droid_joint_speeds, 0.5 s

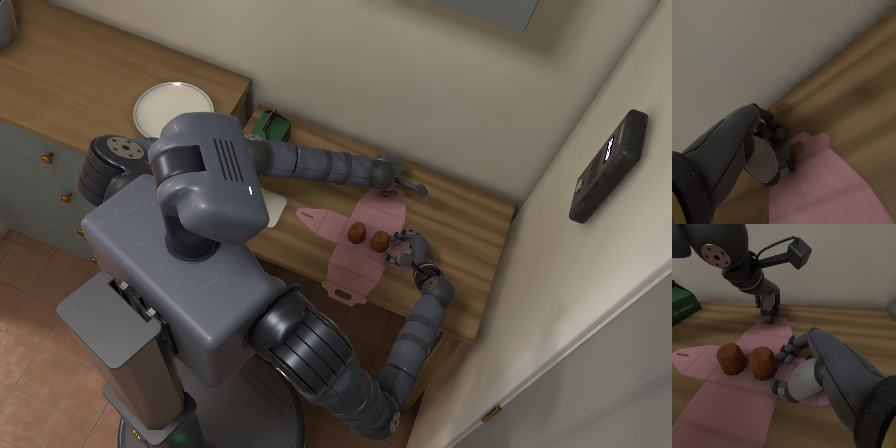R joints 12 23 -19 83 71 -47 -8, 528 -111 17, -9 66 -75, 96 26 11, 31, tips 17 24 124, 24 70 126, 7 70 124, -10 40 66, -22 39 59. L joints 55 -3 -74 40 15 -61 78, 672 17 -4, 2 0 -100, -95 -33 -2, 5, tips 17 -32 106, 18 -61 108, 6 -43 74, -10 -40 66, -21 -39 60. Torso joints 769. Base. Camera -217 -401 1448, 42 26 -87, 67 -74 10

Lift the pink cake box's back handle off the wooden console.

[0.00, 0.00, 0.00, 0.00, 0.00, 0.00, 0.00, 0.65, -0.004, -0.001, 0.000, 0.000, 0.000, 0.000, -0.002, 0.003, 0.002, 0.000, 0.000, 0.000, 0.000, 0.000, 0.000, 0.02, 0.00, -0.05, -0.02, 0.04, 0.02, 0.02, 1.00, -0.001, -0.010, -0.001, -0.001, 0.007, -0.001, 0.000, 0.000, 0.000, 0.000, 0.000, 0.000, 0.000, 0.000, 0.000, 0.000, 0.000, 0.000, 0.000]
